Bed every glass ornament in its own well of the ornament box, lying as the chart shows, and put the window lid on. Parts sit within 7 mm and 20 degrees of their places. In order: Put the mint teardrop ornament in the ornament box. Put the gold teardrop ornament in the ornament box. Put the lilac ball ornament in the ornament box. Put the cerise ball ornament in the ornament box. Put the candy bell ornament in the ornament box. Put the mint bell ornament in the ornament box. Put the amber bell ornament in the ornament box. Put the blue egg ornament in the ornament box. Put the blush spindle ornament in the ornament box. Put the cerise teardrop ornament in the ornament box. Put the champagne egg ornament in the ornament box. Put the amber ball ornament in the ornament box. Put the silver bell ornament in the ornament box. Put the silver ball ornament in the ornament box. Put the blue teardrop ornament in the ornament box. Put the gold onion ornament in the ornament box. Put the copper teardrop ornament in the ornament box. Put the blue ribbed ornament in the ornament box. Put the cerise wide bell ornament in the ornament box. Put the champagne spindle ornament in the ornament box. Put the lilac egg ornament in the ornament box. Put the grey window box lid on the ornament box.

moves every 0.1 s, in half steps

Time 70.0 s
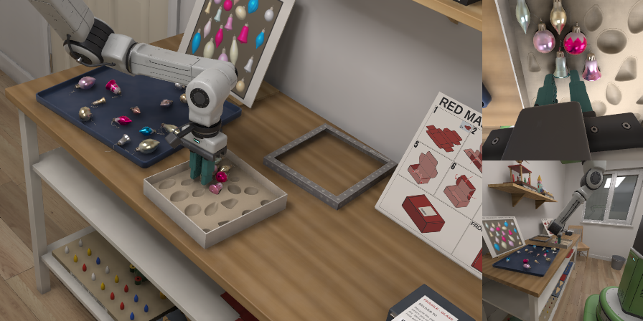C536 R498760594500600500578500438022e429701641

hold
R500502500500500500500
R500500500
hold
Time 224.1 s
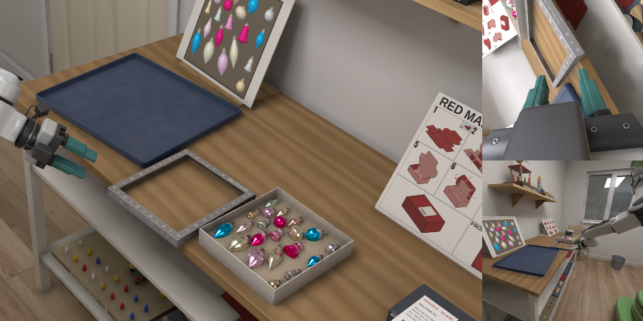C536 R435749585586550501450586499045e318669595

hold
hold
hold
hold
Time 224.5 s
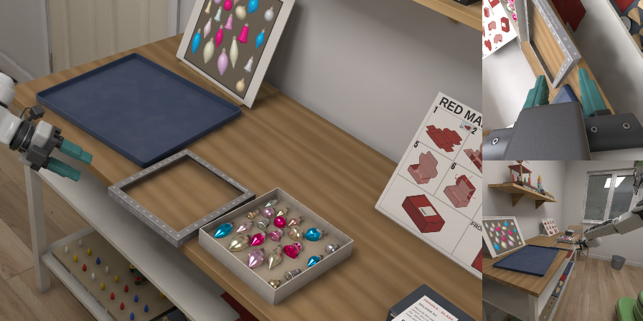C536 R434749583586550501450586499045e317669594

hold
hold
R504508501500500492500
R509522502500500479500
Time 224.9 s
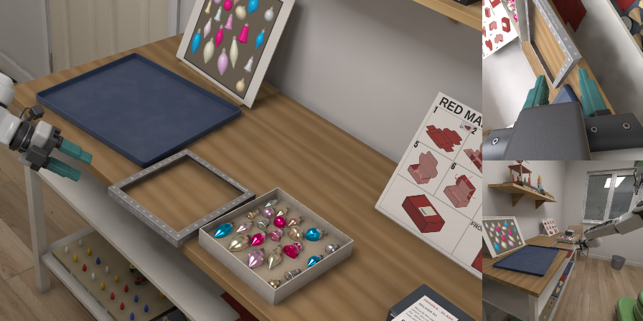C536 R434750583587549501451587499045e316670592

R517540502502500462500
R522550504503500449500
R522552504502500448500e533632366
R519548503501500452500e563606391
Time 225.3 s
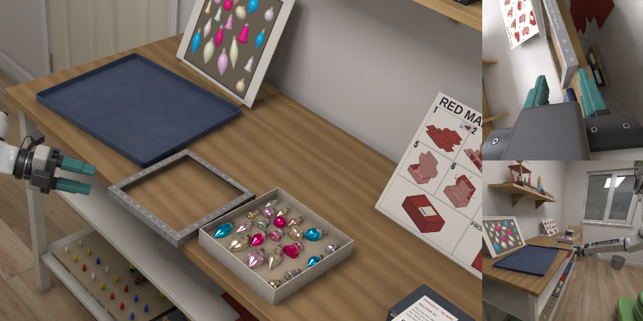C536 R438759584598519501481598500045e316695568

R523536500501498465500e570572429
R527522499500498479500e560544461
R531508500502500491500
R534502501
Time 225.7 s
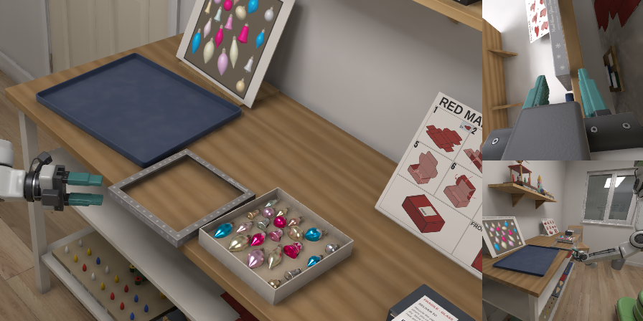C536 R444765584600500502500600500045e329706558

R532500502500500500500
R527500501500500500496
R516500500
hold
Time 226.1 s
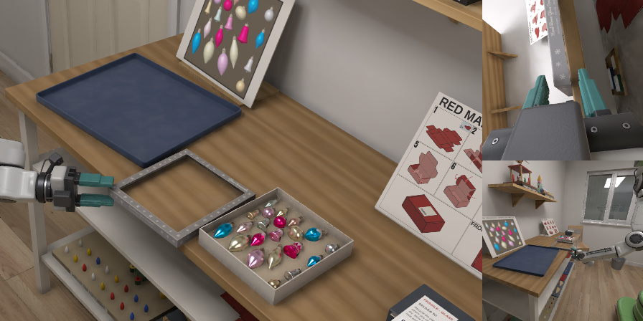C536 R449765584600500501500600500045e333707559

hold
R500498500500500500496
hold
R500500500500500500496
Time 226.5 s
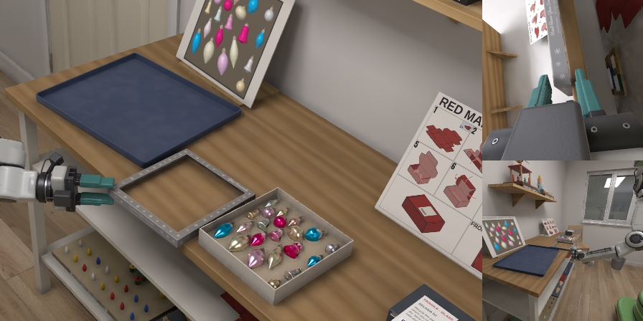C536 R449765584600500501500600500037e333707559

hold
R499500498500500500496
hold
R500498500500500500496
